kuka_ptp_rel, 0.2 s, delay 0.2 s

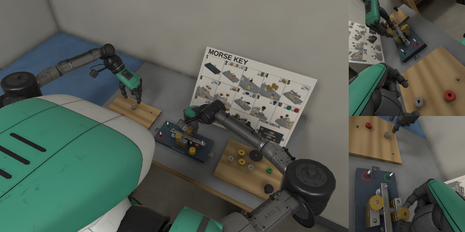R joints 96 37 -103 99 79 -43 16, 514 -21 72, 0 -3 -100, 63 78 -3, 10, tips 14 29 124, 16 64 125, 7 45 70, -10 42 62, -22 41 56. L joints 87 51 -90 67 125 -76 -83, 542 268 78, 0 0 -100, 3 100 0, 32, tips 15 -15 124, 15 -79 126, 6 -44 74, -10 -40 66, -21 -39 59. Torso joints 281. Base. Camera -45 -220 849, 58 28 -77, 44 -90 1

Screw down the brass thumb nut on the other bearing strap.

R: PTP_REL {A1 -0.01, A2 -0.01, A3 0.00, A4 -0.05, A5 0.04, A6 0.01, A7 -0.05}
R: GRIP(17.2)
R: SET_thumb({thumb_x -3.2, thumb_y -2.5, thumb_z 0.2})
R: SET_index({index_x 1.8, index_y 1.6, index_z 0.3})
L: PTP_REL {A1 0.00, A2 -0.05, A3 0.00, A4 -0.07, A5 0.00, A6 -0.01, A7 -0.01}
L: GRIP(32.4)
